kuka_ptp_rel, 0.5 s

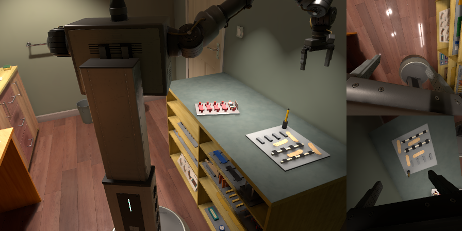R joints 138 44 99 73 47 44 119, 241 -817 1276, -5 -6 -100, -29 96 -5, 110. L joints 74 36 -94 79 -74 -10 132, 550 313 984, 0 0 -100, 0 -100 0, 110. Torso joints 945. Camera -863 -307 1650, 85 11 -51, 11 -99 -4

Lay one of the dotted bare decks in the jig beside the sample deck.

R: PTP_REL {A1 2.87, A2 1.84, A3 1.18, A4 -1.53, A5 1.23, A6 2.59, A7 1.15}
